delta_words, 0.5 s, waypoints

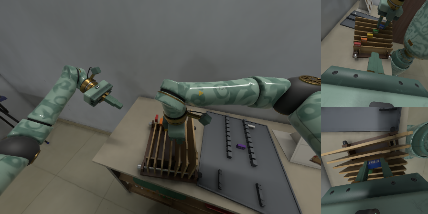R 75 373 244, 21 97 7, -13 10 -99, 33. L -174 312 354, 82 50 -27, -31 -1 -95, 0. Base. Head 0 42. Camera 1322, 0 67 74, 100 0 0

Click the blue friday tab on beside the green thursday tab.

R left 4 down 6 tipnear 4 tipleft 12 close 10 L right 1 down 1 away 1 B500500500 E500501
